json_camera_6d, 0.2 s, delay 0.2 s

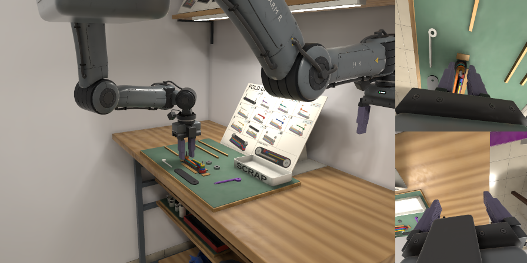R 465 6 813, 0 96 28, 51 24 -83, 94. L -40 85 1179, 0 96 28, 86 -14 49, 29. Base. Camera 452, 0 -96 -28
{"right": {"position": [0.465, 0.006, 0.813], "rotation": [0.861, -0.138, 0.490, 0.509, 0.238, -0.827], "gripper": 0.094}, "left": {"position": [-0.040, 0.085, 1.179], "rotation": [-0.511, -0.239, 0.825, 0.859, -0.139, 0.492], "gripper": 0.029}, "base": [0.000, 0.000, 0.000]}

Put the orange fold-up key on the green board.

{"right": {"position": [0.465, 0.006, 0.813], "rotation": [0.861, -0.138, 0.490, 0.509, 0.238, -0.827], "gripper": 0.094}, "left": {"position": [-0.041, 0.085, 1.179], "rotation": [-0.511, -0.239, 0.826, 0.859, -0.140, 0.492], "gripper": 0.013}, "base": [0.000, 0.000, 0.000]}
